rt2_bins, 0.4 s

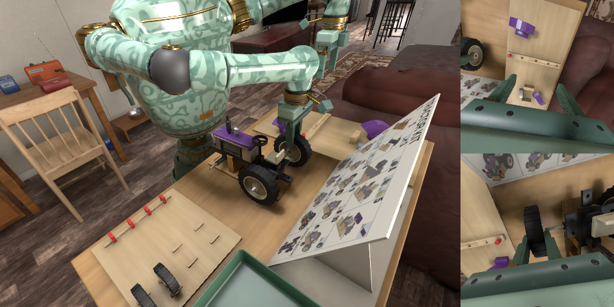R 496 74 104, 0 0 -100, 18 -98 0, 28. L 435 301 226, -1 0 -100, -17 99 0, 81. Base. Camera 829 -388 498, -64 45 -61, 63 77 -9

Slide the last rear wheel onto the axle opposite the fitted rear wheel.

0 129 121 128 128 128 128 255 128 128 128 128 128 128 67 128 128 128
